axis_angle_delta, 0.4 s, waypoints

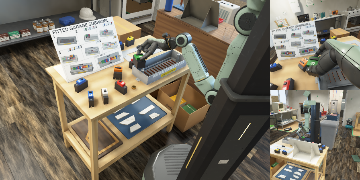R 371 373 162, -17 68 -71, 97 25 0, 23, tips 20 27 148, 20 83 149, 8 54 76, -14 51 68. Base. Camera -681 572 797, 75 -14 -64, -9 -99 10

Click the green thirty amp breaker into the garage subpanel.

position: 2.7 -6.8 -1.4; rotation: 0.00 0.00 1.00 19.7; gripper: 0.8; thumb: 0.2 2.2 -0.5; index: 0.3 -2.1 -0.6; middle: 0.0 -0.1 0.1; ring: 0.0 -0.1 0.1
base: 0.0 0.0 0.0
